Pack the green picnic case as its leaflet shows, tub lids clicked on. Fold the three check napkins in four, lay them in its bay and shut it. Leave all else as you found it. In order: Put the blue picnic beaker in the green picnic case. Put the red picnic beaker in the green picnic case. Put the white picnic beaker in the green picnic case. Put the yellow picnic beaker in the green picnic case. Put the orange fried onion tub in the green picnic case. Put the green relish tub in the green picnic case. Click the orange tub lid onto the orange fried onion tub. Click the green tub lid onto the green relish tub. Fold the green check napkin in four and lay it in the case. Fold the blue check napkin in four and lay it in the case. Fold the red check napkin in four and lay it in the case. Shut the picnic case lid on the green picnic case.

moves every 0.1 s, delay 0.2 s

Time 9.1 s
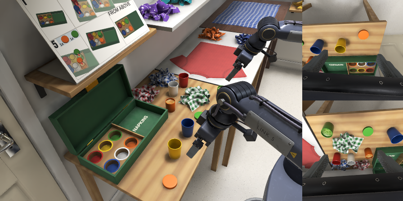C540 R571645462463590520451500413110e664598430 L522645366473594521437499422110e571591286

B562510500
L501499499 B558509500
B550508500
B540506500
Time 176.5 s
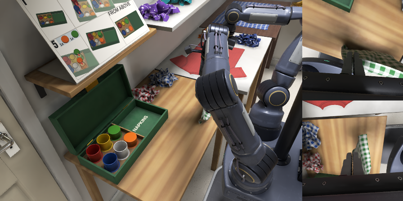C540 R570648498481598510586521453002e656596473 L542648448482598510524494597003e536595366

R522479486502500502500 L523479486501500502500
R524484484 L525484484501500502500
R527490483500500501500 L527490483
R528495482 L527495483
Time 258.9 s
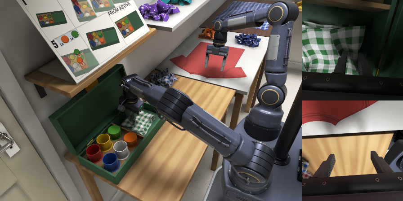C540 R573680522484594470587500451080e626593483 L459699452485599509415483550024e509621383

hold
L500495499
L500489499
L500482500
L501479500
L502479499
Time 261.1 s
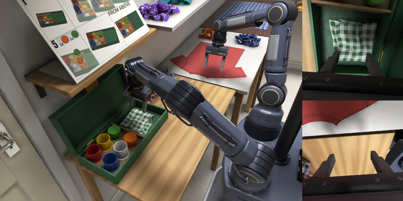C540 R571680523484594472586499449080e626593483 L471679447493600505413491549060e516611378

R462503513506514495500 L521498501504493495500
R462504513506514495494 L521498501504493495500
R462503513505514495500 L521497500503492496500
R463503513505514496494 L521498500503492496500
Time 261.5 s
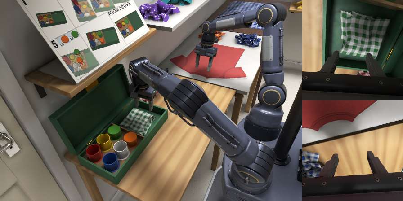C540 R555682528487598482574498432059e614595487 L480678448498599510408495539060e519608374

R462503513505515496500 L522498500504492496500
R463504512506514495496 L523498500504492495503
R466507511505513495500 L526497500504491496500
R470510510504512495497 L530497500504489497506
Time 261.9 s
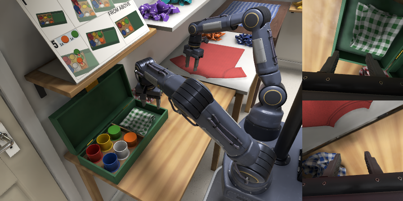C540 R541683533490599491560499420049e604598488 L487678448502599514404497529060e521606372

R476513508503511496500 L536497499505488498500
R478514506503510496497 L538497498505487499509
R482514505502509497500 L537497497504488499500
R485512505502507497500 L531497497503490499500
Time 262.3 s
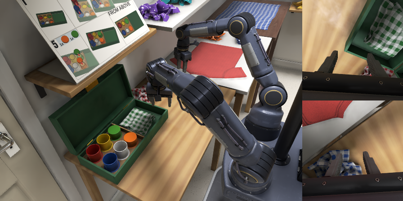C540 R527689537497600498544500410043e587606490 L502677449502598522401499511069e529599365

R489510504501505498500 L524498498503492499500
R492506501501503499500 L517498499502494500500
R496503500501502500500 L509499499
L504499499
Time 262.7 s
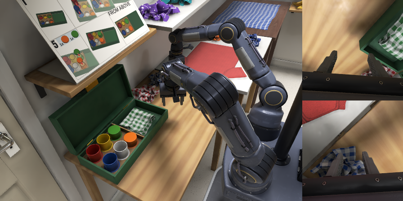C540 R522693538500600500537500407043e580610490 L512676449500597526400500499069e534596362

hold
hold
R501507500501500500500e495503498
R500515501501500500497
R500519501502500500500
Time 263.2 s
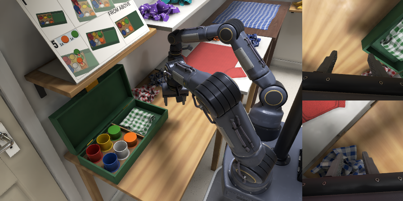C540 R521693538500600500536500407043e579611490 L513676449499597526400500498069e535596362

R500517501502501501500
R500511500
hold
hold
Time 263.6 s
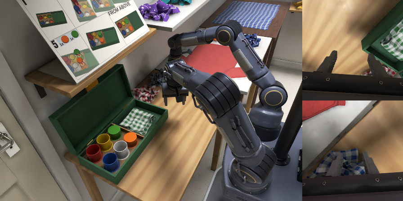C540 R521700539499600502536502407043e577612490 L513676449499597526400500498069e535596362

hold
hold
hold
R501500499
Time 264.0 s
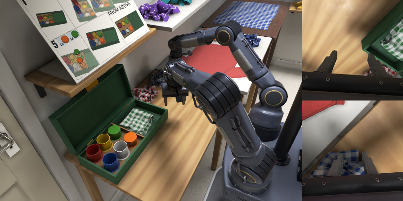C540 R521702539499600503535503406040e577613490 L513676449499597526400500498069e535596362

R500502499
R500503500501500500500
R500504500
R501504499
R501504499
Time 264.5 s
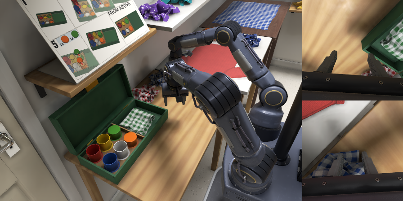C540 R521703539499600503535503406040e577613490 L513676449499597526400500498069e535596362

R501503499
R501499499
hold
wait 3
R500499500
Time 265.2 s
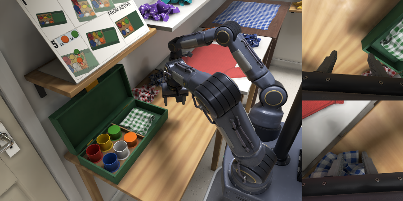C540 R521704539499600503535504406040e576613490 L513676449499597526400500498069e535596362

hold
R500501500
R501502499
R501503499
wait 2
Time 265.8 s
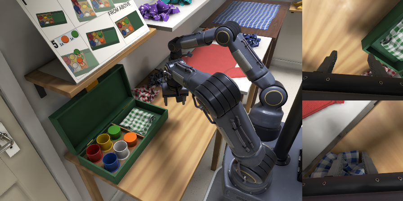C540 R521704539499600504535504406039e576613490 L513676449499597526400500498069e535596362

R501503499500500500496
R501503500
R501503500501500500491
hold
R501502501501500500494
hold
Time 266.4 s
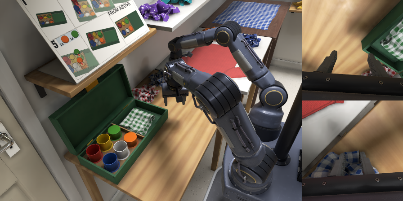C540 R521704539499600504535504407031e576613490 L513676449499597526400500498069e535596362

R500503502501500500494
hold
R501502501501500500496
R501502501501500501500
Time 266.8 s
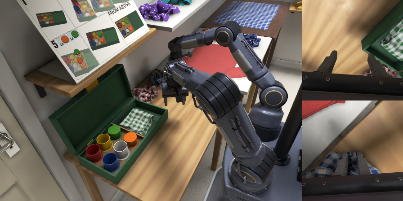C540 R521704539499600505535505407020e576613490 L513676449499597526400500498069e535596362

R501502500501500500496
R501503500501500500500
R501503500501500500497
R501502501
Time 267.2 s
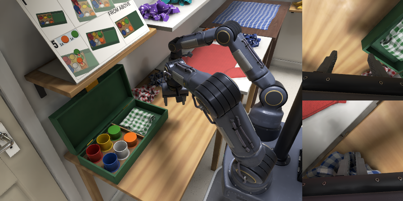C540 R521704540498600506535506407012e577613490 L513676449499597526400500498069e535596362

R501502501500500500495
hold
R501503500
hold
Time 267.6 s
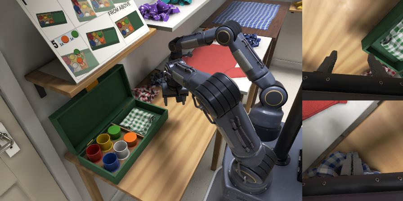C540 R521704540497600507536507407002e577613490 L513676449499597526400500498069e535596362

hold
hold
hold
hold
hold
hold
R501502499
hold
R501503500
hold
hold
hold
hold
hold
hold
hold
hold
hold
hold
hold
R501502499
hold
R501503500
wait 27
R503493496498501499500
R506487493496502498500
R507481491496502498500
R507481491496502499500
R505487494
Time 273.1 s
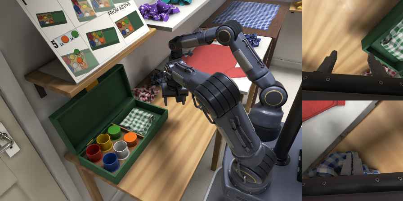C540 R522701539499600504534504406002e578612490 L513676449499597526400500498069e535596362

R502495497
hold
hold
hold
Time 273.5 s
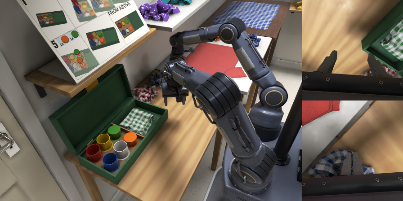C540 R524696537500600501533501406002e580610489 L513676449499597526400500498069e535596362

R505499494500501499500
R509499488499502500500
R513498482500503500500
R516498478500505500500
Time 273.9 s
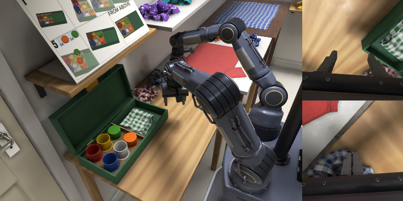C540 R525696535501600500532500405002e580609488 L513676449499597526400500498069e535596362

R517498475500505500500
R517498476500505500500
R517498476500504500500
R518498475499505500500
